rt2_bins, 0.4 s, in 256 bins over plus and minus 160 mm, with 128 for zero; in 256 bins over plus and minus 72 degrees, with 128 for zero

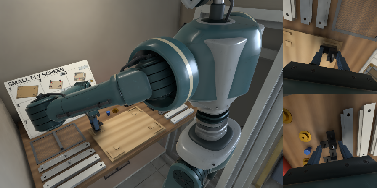R 359 -177 852, 0 0 -100, -100 7 0, 54. L 447 233 876, -6 -4 -100, 99 -12 -5, 42. Base. Camera -208 524 1479, 61 -58 -54, -71 -71 -4

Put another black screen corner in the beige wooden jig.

0 128 128 123 128 128 128 182 130 130 118 127 129 129 182 128 128 128
